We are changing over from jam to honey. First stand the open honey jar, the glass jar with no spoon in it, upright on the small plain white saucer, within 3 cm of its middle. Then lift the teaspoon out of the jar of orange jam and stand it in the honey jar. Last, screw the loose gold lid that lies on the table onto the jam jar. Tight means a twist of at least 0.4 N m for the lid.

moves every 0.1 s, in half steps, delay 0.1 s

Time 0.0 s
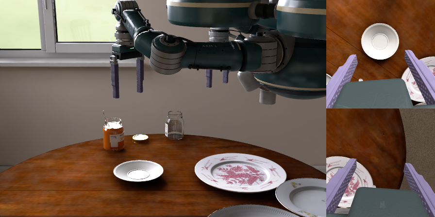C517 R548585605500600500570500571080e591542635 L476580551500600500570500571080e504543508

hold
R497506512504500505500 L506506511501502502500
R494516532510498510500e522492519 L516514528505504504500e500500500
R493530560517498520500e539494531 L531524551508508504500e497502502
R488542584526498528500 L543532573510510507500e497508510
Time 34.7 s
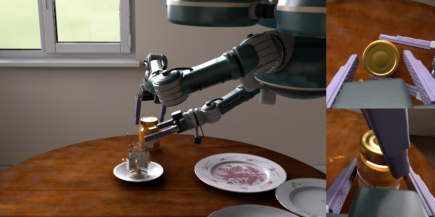C517 R487628597407535503504500600071e590582611 L490617597488593534594500534075e507567523

L500502500473430481500
L502502499475430477500
L502502499478428474500
L503500498482434476500
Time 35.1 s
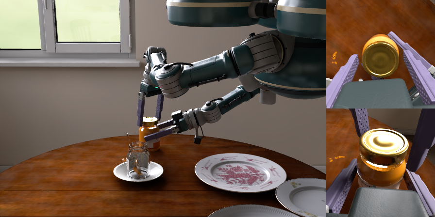C517 R487628597407535503504500600071e590582611 L489617597491599509565499576075e509565539

L502500499487444477500
L500500500493456480500
L500502500495468486500
L501502502497482492460
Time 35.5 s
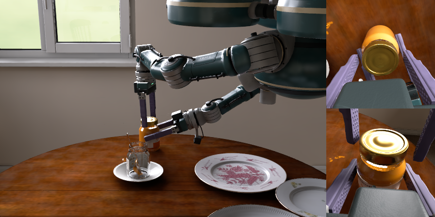C517 R487628597407535503504500600071e590582611 L490617597507600498528500596075e512561549

L501500502500492497460
L498500501502498499460
hold
L498500501500500500460
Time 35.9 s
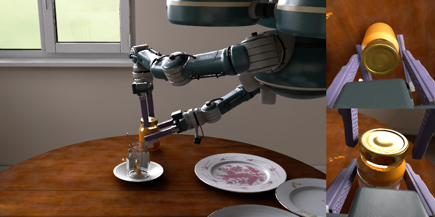C517 R487628597407535503504500600071e590582611 L490617597511599498519500598067e513560551

L501500502500500500460
L501500502500500500490
L501500502500502500490
L501500502500500500490
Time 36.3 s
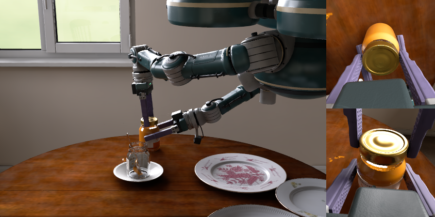C517 R487628597407535503504500600071e590582611 L490617597511599498519500598060e513560551

L500500500500500500500
hold
hold
R500500500
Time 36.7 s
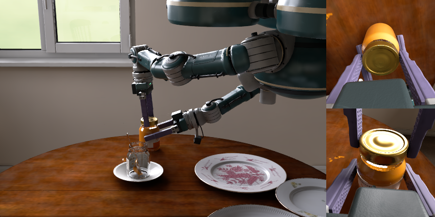C517 R487628597407535503504500600071e590582611 L490617597511599498520500598060e513560551

hold
hold
L500500500500516500500
L500500500500536500500
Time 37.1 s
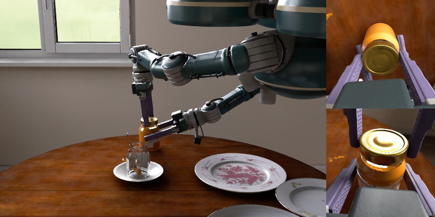C517 R487628597407535504504500600071e590582611 L490617597511599498520500598060e513560551

L500500500500558500500
L500500500500574500500
L500500500500582500500
L500500500500582500500
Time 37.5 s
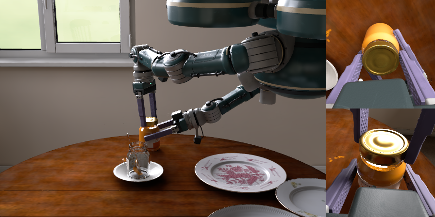C517 R487628597407535504504500600071e590582611 L490618597510599494555500583060e514559554

L500500500500582500500
L500500500500584500500
L500500500500582500500
L500500500500584500500e492498489
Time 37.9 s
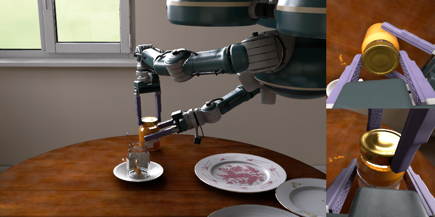C517 R487628597407535504504500600071e590582611 L490618597504599489593500537060e515559555

L500500500500584500500
L500500500500582500500
L498500501500580500500
L498500501500582500500
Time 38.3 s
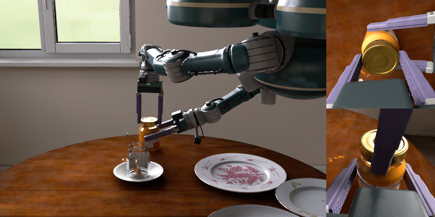C517 R487628597407535504504500600071e590582611 L490618597497599489597500477060e513559552

L498500501502584499500
L498500501500582500500
L498500501500582500500
L498500501500582500500
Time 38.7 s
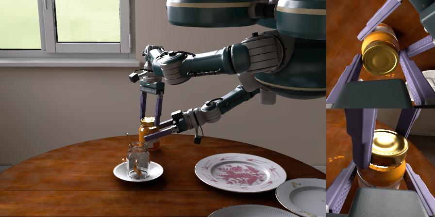C517 R487628597407536504504500600071e590582611 L490618597491599492567500426060e511560548

L498500501500582500500
L498500501500584500500
L498500501500582500500
L498500501500580500500e490490480
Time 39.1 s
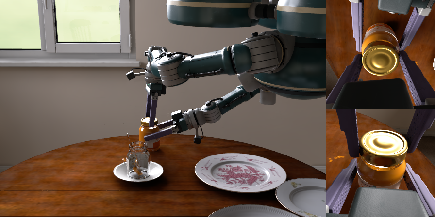C517 R487628597407536504504500600071e590582611 L490618597488599498513500401060e509560544

L498500501500568500500
L500500500500554500500
L501500502499540498500
L503500500499528498500
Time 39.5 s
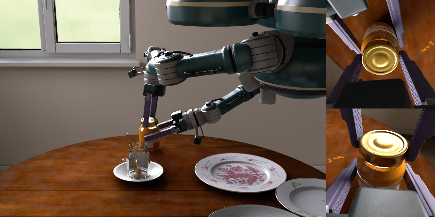C517 R487628597407535505505500600071e590582610 L490618597489599504466500406060e507559540

L502500499500516500500
L502500499500510500500
hold
hold
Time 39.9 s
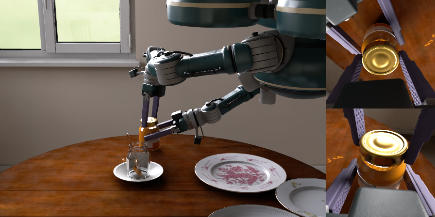C517 R487628597407535505506500600071e590582610 L490618597490599505456500410060e507559539

L500500500500528500500
L500500500500546500500
L500500500500538500500
hold
